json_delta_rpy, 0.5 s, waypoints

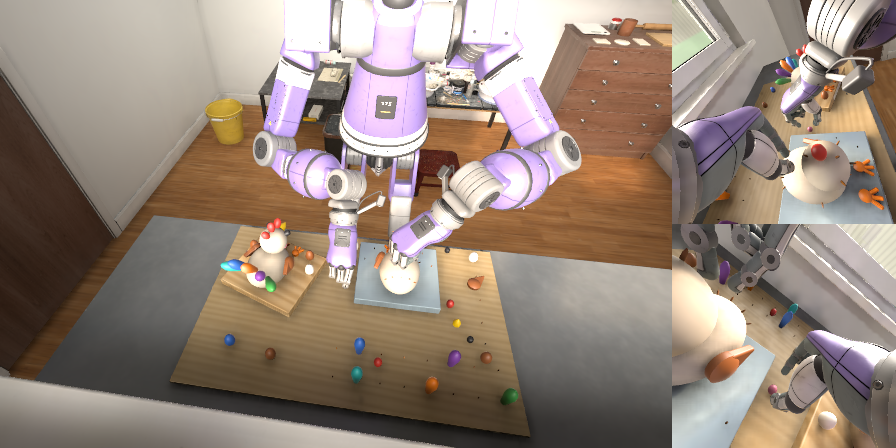R 426 -54 48, 0 -1 -100, 100 3 0, 19, tips 15 23 124, 15 71 125, 6 43 74, -10 40 66. L 427 71 140, -11 0 -99, -50 86 6, 0, tips 15 -36 125, 16 -58 126, 6 -44 75, -10 -40 66. Base. Camera 911 -11 728, -69 -10 -72, -14 99 0

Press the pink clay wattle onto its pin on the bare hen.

{"right": {"position": {"x": -0.3, "y": -1.0, "z": -24.2}, "rotation": {"roll": 0.5, "pitch": -0.2, "yaw": 0.5}, "grip": 0.14, "thumb": {"thumb_x": 0.1, "thumb_y": 3.5, "thumb_z": -0.1}, "index": {"index_x": 0.1, "index_y": -4.1, "index_z": -0.1}, "middle": {"middle_x": 0.0, "middle_y": 0.5, "middle_z": -0.3}, "ring": {"ring_x": 0.0, "ring_y": -0.5, "ring_z": 0.1}}, "left": {"position": {"x": 0.0, "y": 0.0, "z": 0.1}, "thumb": {"thumb_x": 0.1, "thumb_y": -0.1, "thumb_z": 0.0}, "index": {"index_x": 0.0, "index_y": -0.2, "index_z": 0.1}, "middle": {"middle_x": 0.0, "middle_y": 0.7, "middle_z": -0.5}, "ring": {"ring_x": 0.0, "ring_y": 0.0, "ring_z": -0.1}}, "base": {"forward": 0.0, "left": 0.1, "turn_left": 0.0}}
